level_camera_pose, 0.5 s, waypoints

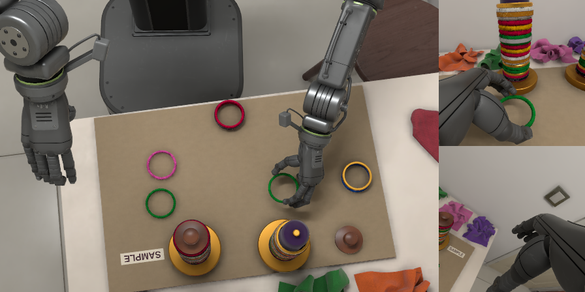R -206 901 235, 0 100 0, 2 0 -100, 81, tips 13 -10 103, 18 89 104, 3 90 105, -11 90 102, -24 88 86. L 140 1321 257, -56 78 -28, -38 6 92, 56, tips 13 -5 104, 20 -70 105, 5 -77 105, -8 -35 50, -18 -34 45. Camera 1370, 1 97 25, 100 -1 0
R448725309500600500502500400081t500500500i500500500m500500500r500500500l500500500 L535830314444578472462506592056t500500500i500500500m500500500r500500500l500500500

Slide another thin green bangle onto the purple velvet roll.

L536780301451578460444506582041t500494500m500506500
